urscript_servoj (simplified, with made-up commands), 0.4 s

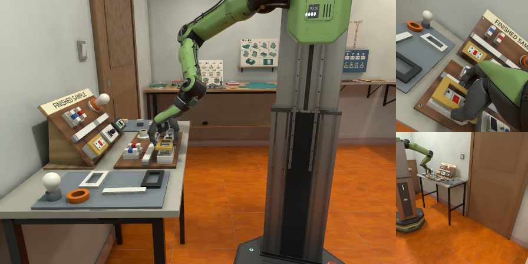R joints -50 60 115 -68 119, 224 -483 874, 3 -2 -100, 32 -95 3, 53, tips 15 11 124, 24 79 125, 6 78 125, -10 43 56. Torso joints 830. Base. Camera 1120 -71 1200, -91 -29 -28, -30 95 -1
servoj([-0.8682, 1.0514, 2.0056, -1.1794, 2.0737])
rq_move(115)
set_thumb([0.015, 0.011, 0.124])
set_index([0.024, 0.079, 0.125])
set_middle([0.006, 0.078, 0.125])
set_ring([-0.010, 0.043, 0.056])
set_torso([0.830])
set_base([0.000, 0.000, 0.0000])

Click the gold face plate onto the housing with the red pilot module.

servoj([-0.8231, 0.9868, 1.9572, -1.1503, 1.9993])
rq_move(156)
set_thumb([0.017, 0.035, 0.121])
set_index([0.023, 0.067, 0.124])
set_middle([0.006, 0.067, 0.123])
set_base([0.000, 0.000, -0.0003])
